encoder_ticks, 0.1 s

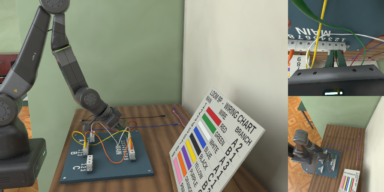R joints -6 36 124 -16 -23 8, 512 7 56, 64 17 -75, -26 97 0, 10. Torso joints 397. Base. Camera 428 -1018 479, 15 96 -25, 99 -16 -1
1981,2463,3462,1868,1787,2138,10,397,0,0,2048

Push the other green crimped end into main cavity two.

1981,2461,3461,1867,1793,2139,22,397,0,0,2048
